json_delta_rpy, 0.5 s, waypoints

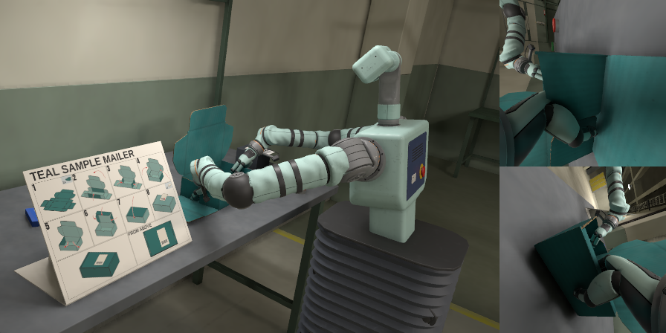R 605 -51 820, 38 12 -92, -2 99 12, 5, tips 11 34 103, 17 51 104, 4 52 105. L 613 184 794, 63 -3 -78, 9 99 4, 0, tips 14 -22 103, 17 -33 102, 4 -32 101. Base. Camera -279 1414 1441, 47 -82 -32, -84 -53 14

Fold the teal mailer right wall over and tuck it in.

{"right": {"position": {"x": -3.5, "y": 3.1, "z": -14.8}, "rotation": {"roll": -12.9, "pitch": 10.0, "yaw": -0.8}, "grip": 0.15, "thumb": {"thumb_x": -0.3, "thumb_y": -2.3, "thumb_z": -0.1}, "index": {"index_x": 0.0, "index_y": 4.3, "index_z": 0.2}, "middle": {"middle_x": 0.0, "middle_y": 3.3, "middle_z": 0.0}}, "left": {"position": {"x": 0.9, "y": 1.0, "z": -11.3}, "rotation": {"roll": -0.4, "pitch": -1.4, "yaw": -0.3}, "thumb": {"thumb_x": 0.6, "thumb_y": -21.6, "thumb_z": -7.4}, "index": {"index_x": -2.2, "index_y": 10.3, "index_z": -6.2}, "middle": {"middle_x": 0.7, "middle_y": 2.7, "middle_z": -1.9}}, "base": {"forward": -0.1, "left": 0.0, "turn_left": 0.0}}
